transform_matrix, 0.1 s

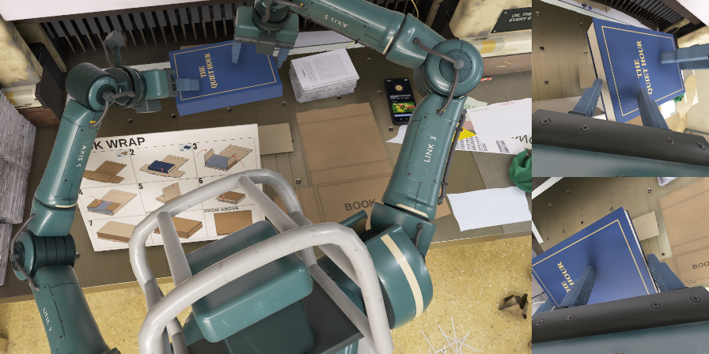R 525 -261 354, 22 11 -97, -47 -86 -20, 79. L 539 -96 351, 23 -70 -67, -61 -64 46, 54. Base. Camera -44 28 1038, 42 -22 -88, -49 -87 -2
right matrix: 0.852 -0.475 0.219 0.525 -0.505 -0.856 0.109 -0.261 0.136 -0.203 -0.970 0.354; gripper: 0.079
left matrix: 0.755 -0.614 0.230 0.539 -0.309 -0.643 -0.701 -0.096 0.579 0.458 -0.675 0.351; gripper: 0.054
base: 0.000 0.000 0.000

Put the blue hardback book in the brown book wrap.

right matrix: 0.851 -0.470 0.236 0.526 -0.509 -0.849 0.143 -0.251 0.133 -0.242 -0.961 0.358; gripper: 0.076
left matrix: 0.738 -0.645 0.199 0.530 -0.327 -0.600 -0.730 -0.108 0.590 0.474 -0.653 0.354; gripper: 0.051
base: -0.002 -0.003 0.000
